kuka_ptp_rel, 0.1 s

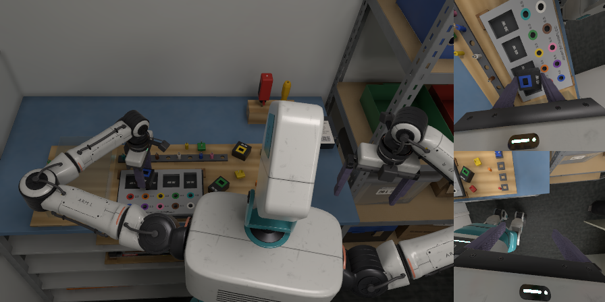R joints 153 58 -98 119 -36 112 -110, 240 -240 1213, 0 0 -100, 0 -100 0, 128. L joints 119 84 -117 119 93 -90 124, 357 394 940, 0 0 -100, -100 0 0, 59. Torso joints 358. Base. Camera -352 70 2030, 62 5 -78, 16 -98 7

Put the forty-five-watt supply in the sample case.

L: PTP_REL {A1 -0.32, A2 1.31, A3 0.37, A4 -1.54, A5 -0.55, A6 -0.27, A7 0.94}
L: GRIP(49.4)
